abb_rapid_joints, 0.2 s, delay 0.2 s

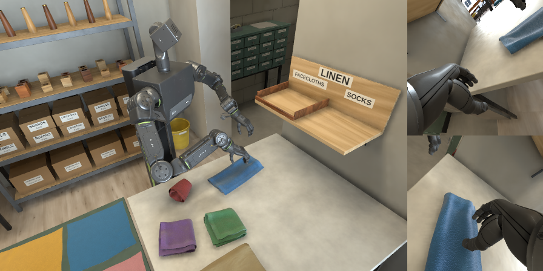R joints 35 29 -58 115 30 -70 25, 451 -13 77, 2 1 -100, 76 65 2, 46, tips 13 10 104, 18 68 105, 3 69 105, -11 69 102, -23 70 91. L joints -14 59 -23 137 6 -60 55, 377 237 58, 14 -1 -99, -99 8 -14, 47, tips 13 -12 105, 18 -71 106, 3 -71 105, -10 -71 102, -22 -70 93. Torso joints 715. Base. Camera 827 -860 907, -45 67 -58, 86 51 -8
T_ROB_R: MoveAbsJ [34.5,29.4,-57.6,114.7,30.3,-70.4,24.9], vmax, fine, tool0;
T_ROB_R: g_MoveTo 45.5;
T_ROB_R: Set_thumb [12.7,10.4,104.4];
T_ROB_R: Set_index [17.9,68.3,105.1];
T_ROB_R: Set_middle [3.3,68.7,105.2];
T_ROB_R: Set_ring [-10.7,68.8,102.4];
T_ROB_R: Set_little [-23.3,70.3,91.4];
T_ROB_L: MoveAbsJ [-14.5,59.0,-23.0,136.9,6.2,-59.6,55.0], vmax, fine, tool0;
T_ROB_L: g_MoveTo 46.7;
T_ROB_L: Set_thumb [12.9,-11.7,104.8];
T_ROB_L: Set_index [17.6,-70.6,105.5];
T_ROB_L: Set_middle [3.3,-71.4,105.4];
T_ROB_L: Set_ring [-10.4,-71.3,102.1];
T_ROB_L: Set_little [-22.3,-69.5,93.1];
Set_torso [715.2];
Set_base [0.0,0.0,0.0];

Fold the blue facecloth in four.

T_ROB_R: MoveAbsJ [23.4,37.1,-53.5,126.7,15.3,-73.4,40.5], vmax, fine, tool0;
T_ROB_R: g_MoveTo 41.5;
T_ROB_R: Set_thumb [12.7,11.4,104.4];
T_ROB_R: Set_index [17.9,67.1,105.1];
T_ROB_R: Set_middle [3.3,67.6,105.2];
T_ROB_R: Set_ring [-10.7,67.9,102.4];
T_ROB_R: Set_little [-23.3,68.7,91.4];
T_ROB_L: MoveAbsJ [-3.1,51.6,-31.1,135.5,9.5,-63.4,45.7], vmax, fine, tool0;
T_ROB_L: g_MoveTo 43.8;
T_ROB_L: Set_thumb [12.8,-11.1,103.8];
T_ROB_L: Set_index [17.6,-68.3,105.5];
T_ROB_L: Set_middle [3.3,-67.7,105.4];
T_ROB_L: Set_ring [-10.4,-68.3,102.2];
T_ROB_L: Set_little [-23.4,-73.1,91.3];
